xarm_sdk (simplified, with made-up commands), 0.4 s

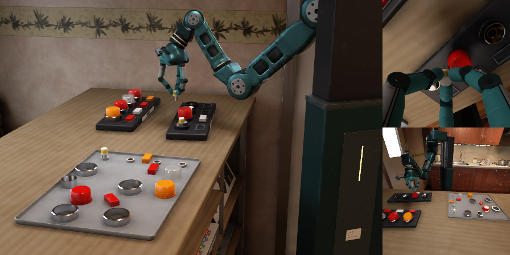R 389 362 975, -1 -1 -100, -11 -99 1, 11, tips 0 -13 151, 10 6 152, -13 8 151. Base. Camera -1273 780 1405, 91 -26 -31, -28 -96 -1
arm.set_servo_cartesian([388.8, 361.9, 974.7, 179.6, 0.3, -6.5])
arm.set_gripper_position(61)
arm.move_thumb(0.0, -13.2, 151.2)
arm.move_index(10.5, 6.0, 151.6)
arm.move_middle(-13.4, 7.7, 151.4)
base.move(0.0, 0.0, 0.0)

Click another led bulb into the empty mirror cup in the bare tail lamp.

arm.set_servo_cartesian([456.0, 306.1, 954.4, 179.5, 0.1, -17.1])
arm.set_gripper_position(152)
arm.move_thumb(0.0, 13.9, 134.0)
arm.move_index(-23.5, -12.0, 121.6)
arm.move_middle(21.6, -12.3, 121.4)
